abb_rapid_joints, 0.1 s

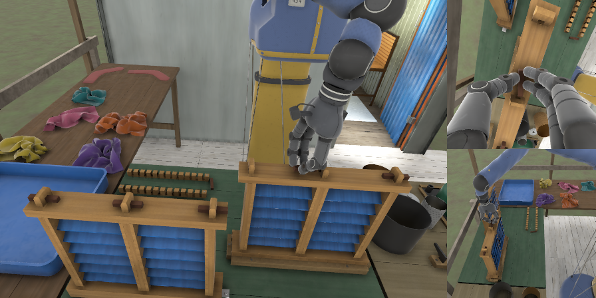R joints 108 14 -123 76 -74 20 -44, 912 -119 1193, -1 -14 -99, -98 -21 4, 6, tips 0 -15 176, 15 13 177, -15 14 177. Torso joints 928. Base. Camera 1442 -305 1613, -81 -2 -59, -5 100 4
MoveAbsJ [108.1,14.1,-123.2,75.6,-74.3,19.7,-43.6], vmax, fine, tool0;
g_MoveTo 5.6;
Set_thumb [0.0,-14.8,175.8];
Set_index [15.2,12.8,177.4];
Set_middle [-15.2,13.7,177.2];
Set_torso [927.9];
Set_base [0.0,0.0,0.0];

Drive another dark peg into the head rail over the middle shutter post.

MoveAbsJ [108.0,14.0,-123.0,75.7,-74.1,19.3,-43.1], vmax, fine, tool0;
g_MoveTo 0.0;
Set_thumb [0.0,5.2,166.0];
Set_index [15.2,-1.6,171.2];
Set_middle [-15.2,0.2,171.5];
Set_base [-0.1,0.0,0.0];
